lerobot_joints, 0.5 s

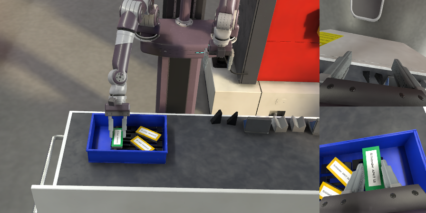R joints 13 43 21 72 59 11 110, 671 -290 1008, 64 3 -77, 4 -100 0, 39. L joints -13 2 8 128 0 42 13, 328 125 1102, 0 0 -100, 0 100 0, 94. Torso joints 771. Camera 1826 -180 2198, -74 3 -67, 1 100 4
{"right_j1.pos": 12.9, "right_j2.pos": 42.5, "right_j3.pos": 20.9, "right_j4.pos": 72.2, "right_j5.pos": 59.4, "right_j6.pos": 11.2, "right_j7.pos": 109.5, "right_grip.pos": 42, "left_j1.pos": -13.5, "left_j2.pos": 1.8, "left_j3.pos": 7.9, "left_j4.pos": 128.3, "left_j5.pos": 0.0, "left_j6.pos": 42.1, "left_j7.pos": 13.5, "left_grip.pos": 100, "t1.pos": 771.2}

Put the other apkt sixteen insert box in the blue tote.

{"right_j1.pos": 12.9, "right_j2.pos": 42.3, "right_j3.pos": 26.8, "right_j4.pos": 67.7, "right_j5.pos": 64.6, "right_j6.pos": 10.7, "right_j7.pos": 104.2, "right_grip.pos": 36, "left_j1.pos": -13.4, "left_j2.pos": 1.8, "left_j3.pos": 7.9, "left_j4.pos": 128.3, "left_j5.pos": 0.0, "left_j6.pos": 42.1, "left_j7.pos": 13.4, "left_grip.pos": 100, "t1.pos": 771.2}
